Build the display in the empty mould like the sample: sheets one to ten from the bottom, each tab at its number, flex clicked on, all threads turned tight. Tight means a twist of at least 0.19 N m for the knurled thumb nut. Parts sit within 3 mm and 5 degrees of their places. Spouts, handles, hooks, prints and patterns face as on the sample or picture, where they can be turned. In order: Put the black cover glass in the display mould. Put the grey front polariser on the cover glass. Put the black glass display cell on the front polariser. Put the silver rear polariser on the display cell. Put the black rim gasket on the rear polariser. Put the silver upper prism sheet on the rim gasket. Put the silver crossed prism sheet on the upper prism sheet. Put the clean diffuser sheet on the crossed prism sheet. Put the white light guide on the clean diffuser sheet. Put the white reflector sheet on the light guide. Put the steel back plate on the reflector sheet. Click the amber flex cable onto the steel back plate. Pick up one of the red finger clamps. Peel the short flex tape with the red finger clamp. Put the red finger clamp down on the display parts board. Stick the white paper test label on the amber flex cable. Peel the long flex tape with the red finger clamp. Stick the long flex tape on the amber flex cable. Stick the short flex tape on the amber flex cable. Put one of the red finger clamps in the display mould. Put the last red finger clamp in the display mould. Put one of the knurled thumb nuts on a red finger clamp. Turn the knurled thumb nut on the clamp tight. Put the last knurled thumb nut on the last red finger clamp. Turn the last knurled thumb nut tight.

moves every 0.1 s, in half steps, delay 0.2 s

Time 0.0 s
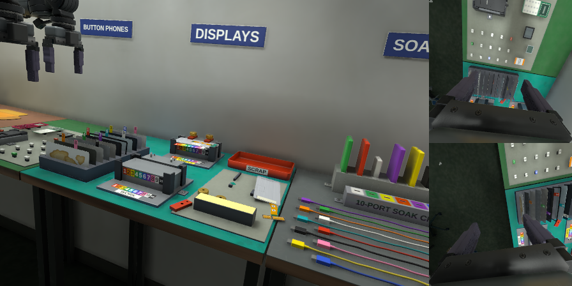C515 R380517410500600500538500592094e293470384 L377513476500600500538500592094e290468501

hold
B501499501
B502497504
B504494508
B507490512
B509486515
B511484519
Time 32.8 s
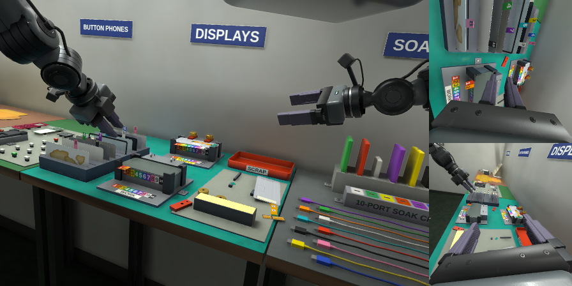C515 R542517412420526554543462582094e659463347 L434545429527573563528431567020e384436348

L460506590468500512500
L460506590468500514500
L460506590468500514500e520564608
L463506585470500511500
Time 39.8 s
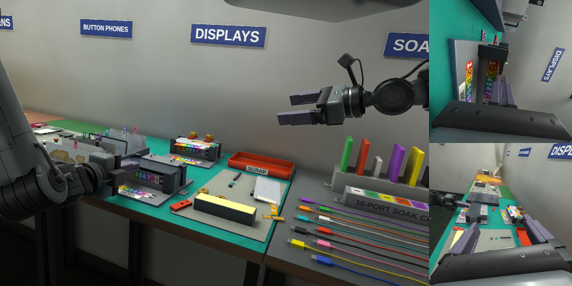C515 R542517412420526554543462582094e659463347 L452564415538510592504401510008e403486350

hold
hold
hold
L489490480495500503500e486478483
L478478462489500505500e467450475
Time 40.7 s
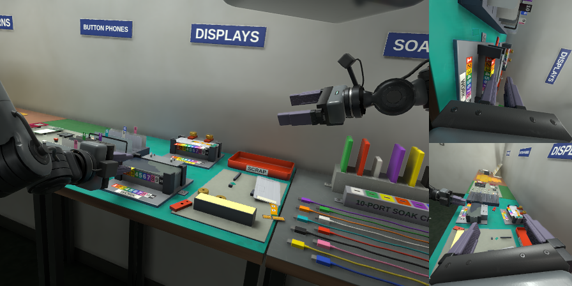C515 R542517412420526554543462582094e659463347 L449560409537520590508402519020e397476347

L481456507464500513500
L475462516466502512500
L465472527466502514500
L457482533466500514500
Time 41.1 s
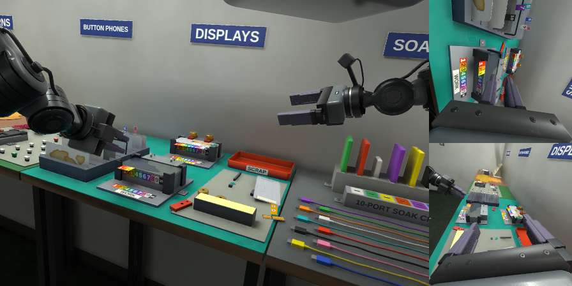C515 R542517412420526554543462582094e659463347 L444548411533551580519414547020e386451347

L447492544466500512500
L437502552464500513500
L431506556464500515500
L431508556464502515500
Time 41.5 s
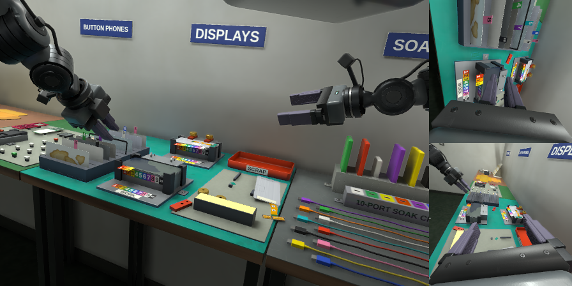C515 R542517412420526554543462582094e659463347 L434545420526572564528431567020e385433346

L431508556464502515500
L431506556464500515500
L435506553464500515500
L439504548466500514500
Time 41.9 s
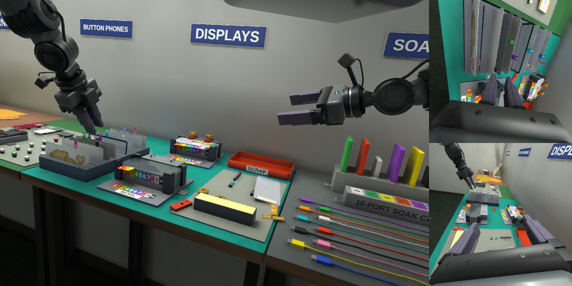C515 R542517412420526554543462582094e659463347 L418546432517589543535454582020e384434349

L457504535476500510500
L476504520485500506500
L491506504490500502500
hold
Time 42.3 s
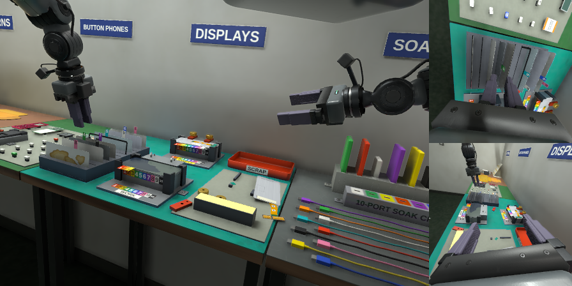C515 R542517412420526554543462582094e659463347 L406547442509597524537475589020e384446360

hold
L502500500
hold
hold
hold
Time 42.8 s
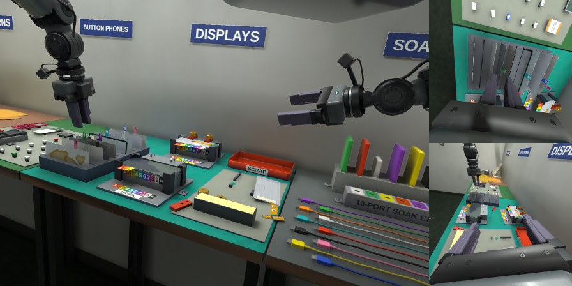C515 R542517412420526554543462582094e659463347 L406547442509597521537477590020e385448362

L501506504493500504500
L504512509483500508500
L506516515476500510500
L505518513472500511500
L505524511474500510500
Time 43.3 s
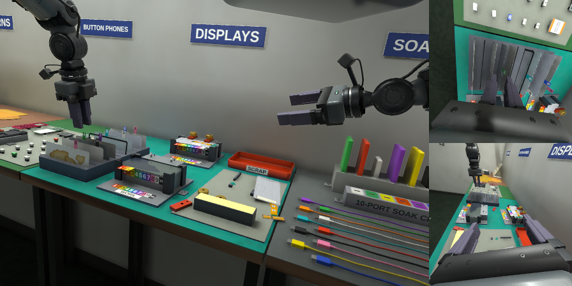C515 R542517412420526554543462582094e659463347 L406548443506599515538484591020e385452367

L504530509478502510500e525528570
L503536503485500508500e516510548
L500536500495500503500e507504521
L499524496
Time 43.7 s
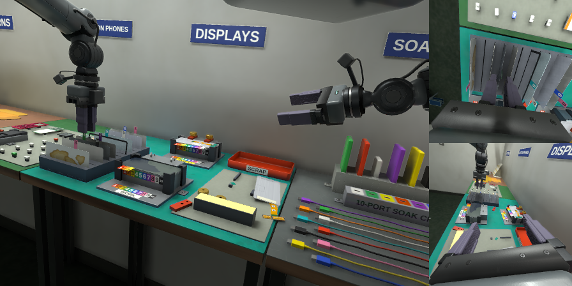C515 R542517412420526554543462582094e659463347 L407554446499600496539504592020e391461383

hold
L500500500
L500500500500500500480
hold
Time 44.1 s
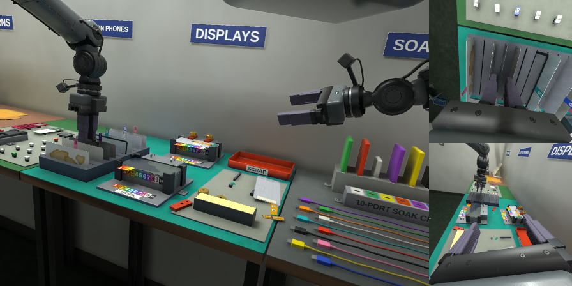C515 R542517412420526554543462582094e659463347 L407559446497600493539507592020e392461386

hold
hold
hold
hold
